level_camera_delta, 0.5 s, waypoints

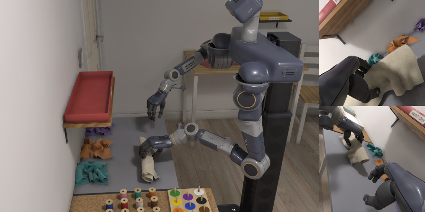R -13 820 1523, -11 98 -14, -63 -17 -76, 40, tips 14 19 124, 24 74 125, 6 74 125, -10 40 66, -22 39 60. L -52 879 1264, -50 86 -5, 86 50 8, 35, tips 16 -22 124, 21 -73 125, 4 -71 125, -12 -69 122, -27 -69 109. Base. Camera 942, 0 44 90, 100 0 0

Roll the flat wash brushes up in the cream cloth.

R500500500500500500501t500500500i500500500m500500500r500500500l500500499 L501506501498500523485t500487498i500506499m500504499r500501500l500500500 B500500500
